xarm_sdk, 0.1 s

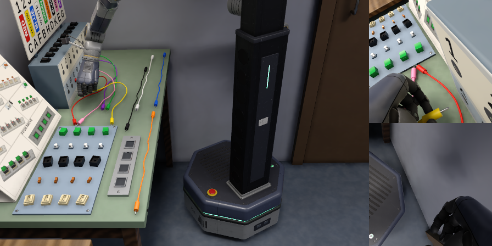R 72 -241 694, -50 0 -86, 86 0 -50, 9, tips 18 30 107, 18 65 108, 6 43 74, -10 40 66, -21 39 60. L 157 628 827, 23 13 -96, 85 -50 14, 1, tips 18 -34 106, 18 -56 108, 6 -45 62, -10 -43 55, -22 -42 51. Base. Camera -1093 826 1531, 73 -37 -58, -47 -88 -4
right.set_servo_cartesian([71.6, -240.9, 694.1, -149.8, 0.0, 90.0])
right.set_gripper_position(82)
right.move_thumb(17.5, 29.7, 106.5)
right.move_index(17.5, 64.6, 107.8)
right.move_middle(6.3, 43.2, 74.2)
right.move_ring(-9.6, 39.9, 66.2)
right.move_little(-21.4, 39.1, 59.7)
left.set_servo_cartesian([157.3, 628.5, 827.1, 171.8, -13.3, 61.3])
left.set_gripper_position(13)
left.move_thumb(17.8, -34.2, 106.2)
left.move_index(18.5, -56.4, 107.8)
left.move_middle(6.4, -44.8, 62.5)
left.move_ring(-10.0, -43.2, 55.3)
left.move_little(-21.8, -41.7, 50.8)
base.move(0.0, 0.0, 0.0)

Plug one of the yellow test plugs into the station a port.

right.set_servo_cartesian([71.8, -240.8, 694.1, -149.9, 0.0, 90.0])
right.move_thumb(17.5, 29.0, 106.4)
right.move_index(17.8, 65.0, 107.8)
right.move_middle(6.3, 43.3, 74.5)
right.move_ring(-9.7, 39.5, 66.0)
right.move_little(-20.9, 39.1, 59.4)
left.set_servo_cartesian([163.5, 638.7, 827.3, 171.8, -13.8, 61.1])
left.set_gripper_position(3)
left.move_thumb(18.3, -41.4, 103.0)
left.move_index(19.5, -48.3, 103.5)
left.move_middle(6.4, -44.9, 62.4)
left.move_ring(-10.1, -43.7, 55.4)
left.move_little(-21.1, -40.8, 51.6)
